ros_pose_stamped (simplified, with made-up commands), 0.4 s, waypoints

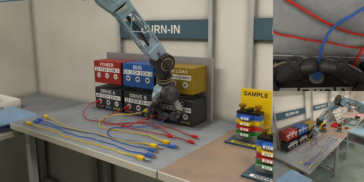R 940 -172 894, 28 15 -95, -23 97 9, 0, tips 0 -12 157, 30 97 176, 0 9 159, -30 103 173. Camera -126 -1266 1330, 62 76 -20, 77 -63 -3
pose: {position: {x: 0.9396, y: -0.1723, z: 0.8943}, orientation: {x: -0.111, y: 0.980, z: 0.060, w: 0.151}}
gripper: {position: 0.0000}
thumb: {thumb_x: 0.0000, thumb_y: -0.0122, thumb_z: 0.1569}
index: {index_x: 0.0303, index_y: 0.0966, index_z: 0.1756}
middle: {middle_x: 0.0000, middle_y: 0.0085, middle_z: 0.1593}
ring: {ring_x: -0.0303, ring_y: 0.1035, ring_z: 0.1731}

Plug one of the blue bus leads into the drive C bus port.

pose: {position: {x: 0.9389, y: -0.1706, z: 0.8951}, orientation: {x: -0.112, y: 0.980, z: 0.059, w: 0.153}}
gripper: {position: 0.0180}
thumb: {thumb_x: 0.0000, thumb_y: -0.0247, thumb_z: 0.1591}
index: {index_x: 0.0303, index_y: 0.1213, index_z: 0.1598}
middle: {middle_x: 0.0000, middle_y: 0.0215, middle_z: 0.1604}
ring: {ring_x: -0.0303, ring_y: 0.1176, ring_z: 0.1632}
